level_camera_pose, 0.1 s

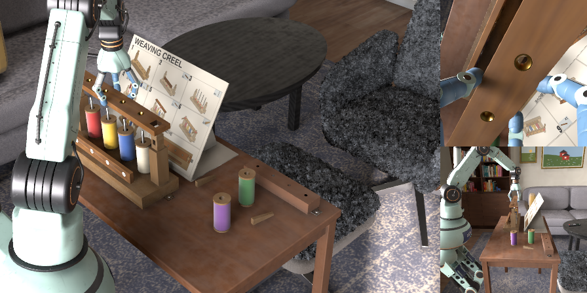R -287 999 1655, 0 100 0, 72 0 69, 58, tips 0 -44 147, 27 20 145, -28 20 145. Base. Camera 1229, 0 58 82, 100 0 0
R428750664500600500572500569058t500500500i500500500m500500500 B500500500

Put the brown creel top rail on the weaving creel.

R428752664500600499572501569043t500519497i498487497m501488498
